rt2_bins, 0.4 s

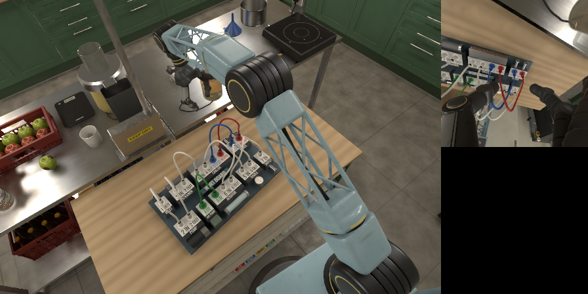R 858 54 294, -25 -17 -95, 48 -87 3, 61, tips 0 -43 176, 30 125 157, 0 41 178, -30 124 157. Base. Camera 121 306 1087, 51 -22 -83, -48 -87 -7

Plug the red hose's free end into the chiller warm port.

1 128 128 128 128 128 128 154 128 128 128 128 128 128 128 128 128 128 128 128 128 128 128
